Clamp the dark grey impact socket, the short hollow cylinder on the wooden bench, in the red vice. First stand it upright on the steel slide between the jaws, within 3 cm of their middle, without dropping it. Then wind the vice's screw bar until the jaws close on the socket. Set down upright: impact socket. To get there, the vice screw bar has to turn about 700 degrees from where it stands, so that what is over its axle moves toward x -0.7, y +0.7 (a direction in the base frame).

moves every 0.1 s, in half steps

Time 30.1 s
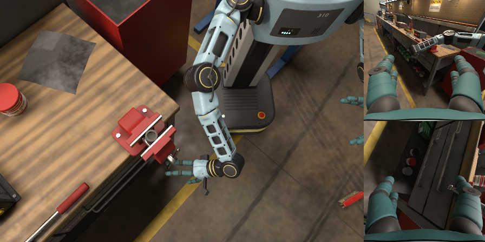C571 R512767286423563495436424513112t519434631i519566631m481573628r481434631e525697350 L641699320402510484482481597112t519566631i519434631m481434631r481566631e700740388

R508498504503496501500m500503498
R518500508m500502499
R538498510m500501499
R554494508m500499501
R569484496m500496502
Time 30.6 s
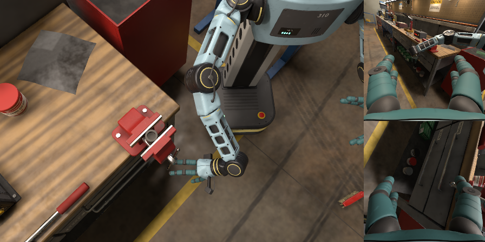C571 R517767286423563494437424511112t519434631i519566631m481574627r481434631e526697350 L641699319402510484482481597112t519566631i519434631m481434631r481566631e700740389

R577472483m500493503
R577464472
R574460469m500495502
R567464473
R559468476
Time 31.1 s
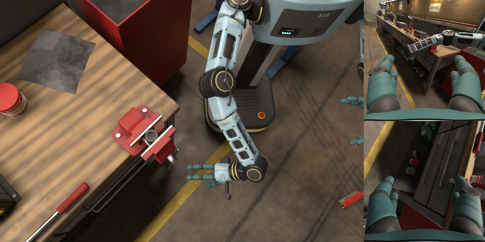C571 R531761282423563494437423511112t519434631i519566631m481567631r481434631e538696346 L641699319402510484482481597112t519566631i519434631m481434631r481566631e700740389

R548472480
R539478484
R526484490
hold
hold
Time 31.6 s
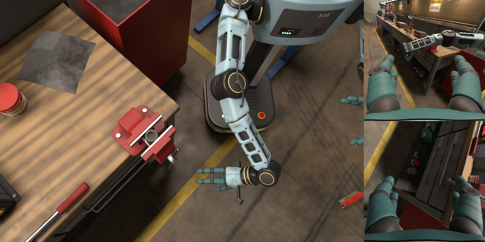C571 R539757278423563494437423511112t519434631i519566631m481566631r481434631e546696345 L641699320402510484482481597112t519566631i519434631m481434631r481566631e700740389

hold
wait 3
R496500501
hold
hold
hold
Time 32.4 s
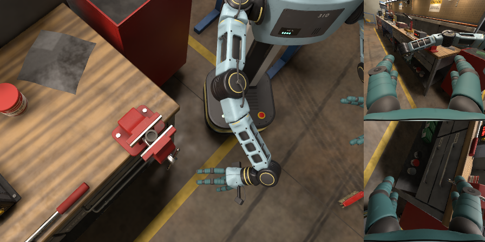C571 R539757278423563494437423511112t519434631i519566631m481566631r481434631e547696345 L641699320402510484482481597112t519566631i519434631m481434631r481566631e700740389

hold
hold
hold
hold
hold
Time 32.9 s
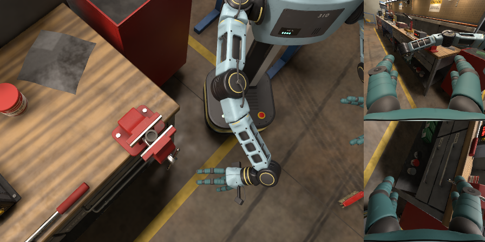C571 R539757278423563494437423511112t519434631i519566631m481566631r481434631e547696345 L641699320402510484482481597112t519566631i519434631m481434631r481566631e700740389

hold
hold
hold
hold
hold
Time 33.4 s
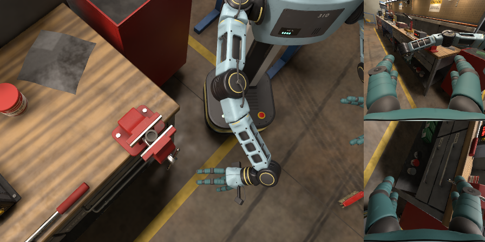C571 R539757278423563494437423511112t519434631i519566631m481566631r481434631e547696345 L641699320402510484482481597112t519566631i519434631m481434631r481566631e700740389

done
